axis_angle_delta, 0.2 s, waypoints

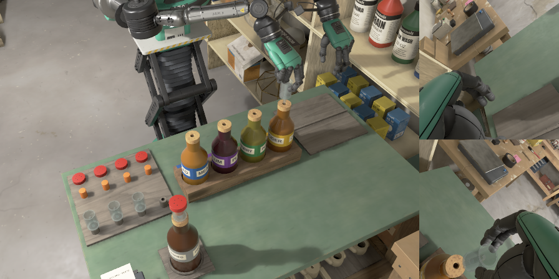R 592 130 307, 0 0 -100, 95 31 -1, 27, tips 14 25 124, 24 68 125, 6 67 125, -10 43 56, -22 41 51. L 521 342 257, 0 -1 -100, -100 -7 0, 53, tips 15 -13 124, 24 -80 126, 7 -81 125, -10 -40 66, -22 -40 59. Base. Camera 1367 -437 1043, -65 27 -71, 41 91 -3

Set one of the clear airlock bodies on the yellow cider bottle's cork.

right position: -0.6 0.5 -0.6; rotation: 0.58 -0.31 0.76 0.7; gripper: 1.2; thumb: 0.1 1.2 -0.2; index: -0.1 -0.6 -0.2; middle: 0.0 -0.6 -0.2; ring: 0.0 0.0 0.0; little: 0.1 -0.1 0.1
left position: 0.0 0.0 0.0; gripper: 5.3; thumb: 0.0 0.0 0.0; index: 0.0 0.0 0.0; middle: 0.0 0.0 0.0; ring: 0.0 0.0 -0.1; little: 0.0 0.0 0.0
base: 0.0 0.0 0.0
